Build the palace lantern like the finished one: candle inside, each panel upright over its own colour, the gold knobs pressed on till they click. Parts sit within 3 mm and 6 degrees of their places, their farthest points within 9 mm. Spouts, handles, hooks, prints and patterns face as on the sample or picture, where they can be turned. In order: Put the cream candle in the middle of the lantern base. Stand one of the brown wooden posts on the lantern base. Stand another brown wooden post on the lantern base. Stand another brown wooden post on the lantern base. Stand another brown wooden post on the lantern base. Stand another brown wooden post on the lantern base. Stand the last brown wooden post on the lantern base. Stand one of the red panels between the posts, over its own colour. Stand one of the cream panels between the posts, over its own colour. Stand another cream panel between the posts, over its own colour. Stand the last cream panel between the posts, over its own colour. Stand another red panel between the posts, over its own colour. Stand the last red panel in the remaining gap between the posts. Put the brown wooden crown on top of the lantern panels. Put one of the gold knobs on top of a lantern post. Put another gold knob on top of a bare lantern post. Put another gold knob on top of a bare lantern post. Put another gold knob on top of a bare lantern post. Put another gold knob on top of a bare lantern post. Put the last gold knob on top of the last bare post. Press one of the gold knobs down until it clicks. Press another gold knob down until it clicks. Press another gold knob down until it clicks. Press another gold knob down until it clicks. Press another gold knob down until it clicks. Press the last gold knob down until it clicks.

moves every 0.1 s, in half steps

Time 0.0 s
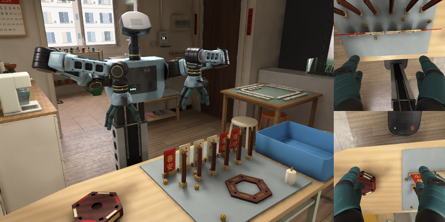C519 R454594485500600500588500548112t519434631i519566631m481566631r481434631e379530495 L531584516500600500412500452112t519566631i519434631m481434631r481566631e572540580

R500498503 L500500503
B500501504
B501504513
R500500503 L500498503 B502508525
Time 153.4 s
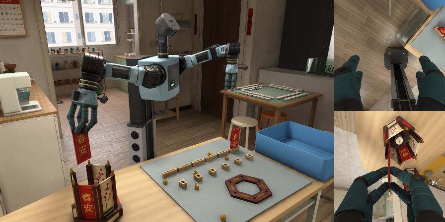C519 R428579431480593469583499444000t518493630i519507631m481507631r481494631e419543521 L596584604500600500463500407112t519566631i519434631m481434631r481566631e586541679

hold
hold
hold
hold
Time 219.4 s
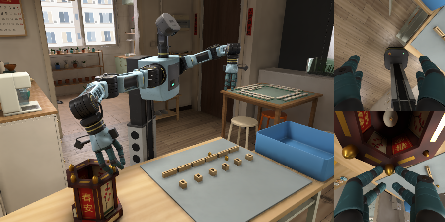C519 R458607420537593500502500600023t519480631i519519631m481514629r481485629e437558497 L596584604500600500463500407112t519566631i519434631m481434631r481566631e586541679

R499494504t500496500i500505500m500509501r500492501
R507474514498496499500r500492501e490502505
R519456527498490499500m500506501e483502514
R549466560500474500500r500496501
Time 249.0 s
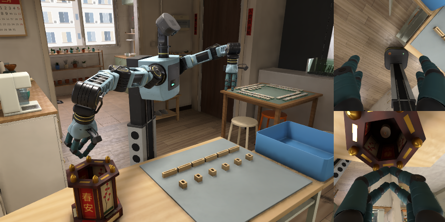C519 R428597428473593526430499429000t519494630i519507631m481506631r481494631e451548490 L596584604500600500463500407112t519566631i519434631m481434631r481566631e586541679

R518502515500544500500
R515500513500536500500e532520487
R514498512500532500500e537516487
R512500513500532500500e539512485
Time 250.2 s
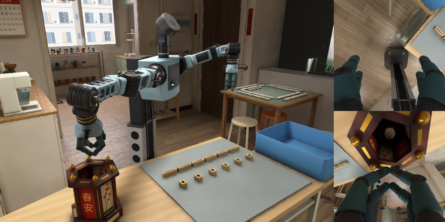C519 R438598433495593537401499490000t519494630i519507630m481507630r481494630e461553486 L596584604500600500463500407112t519566631i519434631m481434631r481566631e586541679

R526492509498556499500e470492511
R517498511500540500500e453486515
R510502513500528500500e453484515
R504508517501524498500e461486515
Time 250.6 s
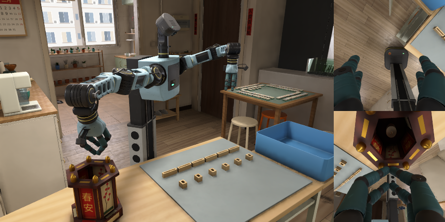C519 R441597433504593536401499514000t519494630i519507630m481507630r481493630e455551488 L596584604500600500463500407112t519566631i519434631m481434631r481566631e586541680

R504504514501522498500e471490512
R505500512501520498500
R508500509500520500500
R508500509500522500500
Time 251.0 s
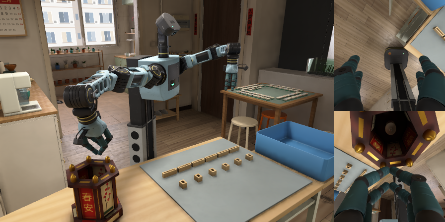C519 R443598435509593536404499527000t519494630i519507630m481507630r481493630e450549491 L596584604500600500463500407112t519566631i519434631m481434631r481566631e586541679

R514500512498536499500
R520500517498552499500
R524502521501562498500
R524504521501560498500
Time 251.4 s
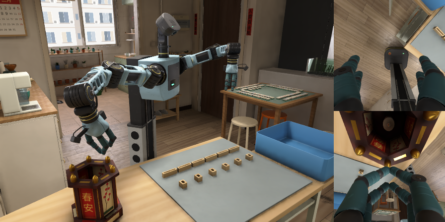C519 R447599437520593531416499555000t519494630i519507630m481507630r481493630e442545496 L596584604500600500463500407112t519566631i519434631m481434631r481566631e586541679

R521504518501552498500
R518504515500544500500
R514508512498532499500
R509510508498522499500
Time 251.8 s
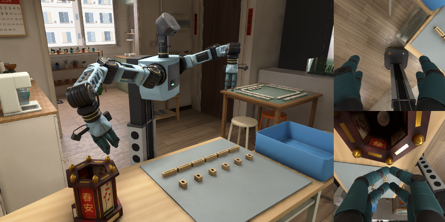C519 R450600439527593525433500574000t519494630i519507630m481507630r481493630e436541501 L596584604500600500463500407112t519566631i519434631m481434631r481566631e586541679

R503512505
R500512503500506500500
R500512503
R500512503
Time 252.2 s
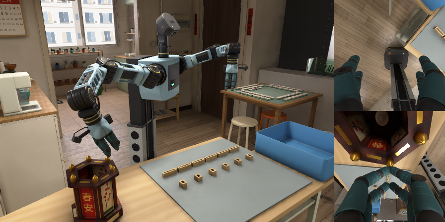C519 R451603439528593524436500577000t519494630i519507630m481507630r481493630e435542502 L596584604500600500463500407112t519566631i519434631m481434631r481566631e586541679

R499512504
R500512506r500504499
R500516506t500504499i500493498m500492497r500508497
R500522503r500509497
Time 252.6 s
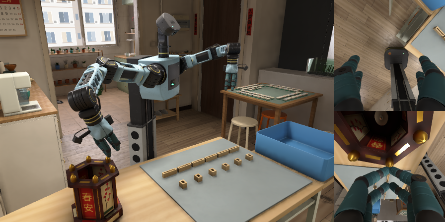C519 R451603440528593523436500577000t519494630i519507630m481506630r481494630e435542502 L596584605500600500463500407112t519566631i519434631m481434631r481566631e586541679

R502526501i500492498m500491497r500509497
R502530501t500505499r500509497
R503530500m500491497
R501530498m500490496r500510496
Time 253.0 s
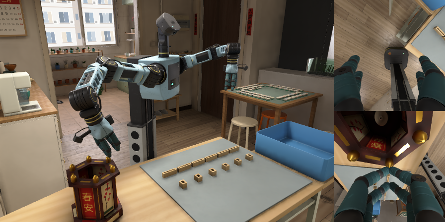C519 R451604440528594522436501577000t518494630i519506630m481506631r481494631e434542502 L596584605500600500463500407112t519566631i519434631m481434631r481566631e586541679

R501530498i500493498m500491496r500509496
Ri500492498m500490496r500510496
hold
hold
R503530497
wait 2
